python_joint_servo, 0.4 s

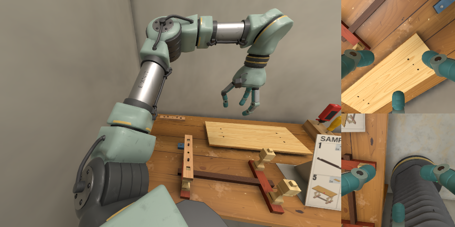R joints 119 33 -103 93 -104 109 -2, 516 -171 290, 6 1 -100, -91 -42 -6, 62, tips 0 -39 147, 33 19 146, -33 20 147. L joints 136 34 -123 85 -91 111 132, 507 246 355, 1 2 -100, -61 79 1, 66, tips 0 41 146, 36 -21 147, -36 -20 146. Torso joints 332. Base. Head 56 34. Camera 76 73 585, 46 68 -57, 83 -56 0
right.servo_j([2.075, 0.581, -1.798, 1.630, -1.818, 1.908, -0.038])
right.gripper.move(0.062)
right.move_thumb(0.000, -0.039, 0.147)
right.move_index(0.033, 0.019, 0.146)
right.move_middle(-0.033, 0.020, 0.147)
left.servo_j([2.374, 0.599, -2.144, 1.487, -1.581, 1.933, 2.298])
left.gripper.move(0.066)
left.move_thumb(0.000, 0.041, 0.146)
left.move_index(0.036, -0.021, 0.147)
left.move_middle(-0.036, -0.020, 0.146)
torso.move(0.332)
base.move(0.000, 0.000, 0.000)
head.move(0.979, 0.601)

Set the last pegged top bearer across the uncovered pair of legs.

right.servo_j([2.074, 0.580, -1.799, 1.630, -1.818, 1.907, -0.037])
right.move_index(0.034, 0.019, 0.146)
right.move_middle(-0.033, 0.020, 0.146)
left.servo_j([2.333, 0.830, -2.225, 1.583, -1.731, 1.852, 1.887])
left.gripper.move(0.067)
head.move(0.978, 0.601)
